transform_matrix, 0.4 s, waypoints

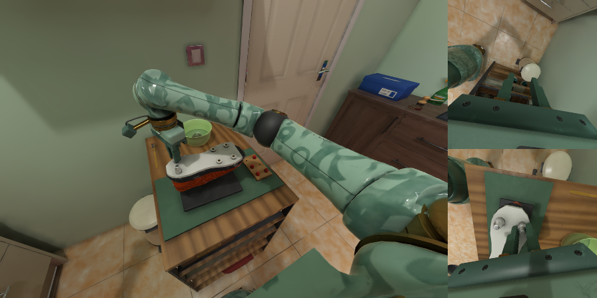R 523 -45 211, 0 1 -100, 93 35 1, 16. L 475 414 262, 13 5 -99, 97 18 14, 34. Base. Head -26 43. Camera 151 -36 553, 66 -33 -68, -44 -90 0
right matrix: -0.355 0.935 0.004 0.523 0.935 0.355 0.006 -0.045 0.004 0.006 -1.000 0.211; gripper: 0.016
left matrix: -0.186 0.974 0.130 0.475 0.982 0.180 0.054 0.414 0.029 0.138 -0.990 0.262; gripper: 0.034
base: 0.000 0.000 0.000
head: -0.458 0.744

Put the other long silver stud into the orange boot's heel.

right matrix: 0.293 0.956 0.005 0.523 0.956 -0.293 0.002 -0.045 0.004 0.005 -1.000 0.211; gripper: 0.000
